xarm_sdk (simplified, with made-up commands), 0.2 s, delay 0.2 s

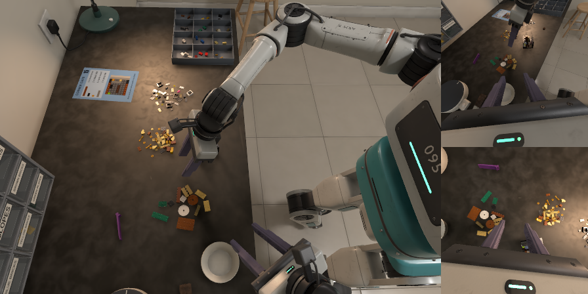R 595 -140 830, 35 9 -93, 18 -98 -3, 55. L 445 86 923, 41 -58 -71, -82 -57 0, 50. Camera 532 187 1543, -5 -47 -88, -100 3 4
right.set_servo_cartesian([594.9, -140.4, 830.3, -178.4, -21.1, 9.6])
right.set_gripper_position(365)
left.set_servo_cartesian([445.5, 85.7, 922.7, -180.0, -45.0, -55.0])
left.set_gripper_position(334)

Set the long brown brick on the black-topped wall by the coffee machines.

right.set_servo_cartesian([620.3, -76.3, 802.9, -179.7, -13.5, -1.2])
left.set_servo_cartesian([445.6, 85.8, 922.5, -180.1, -45.0, -55.0])
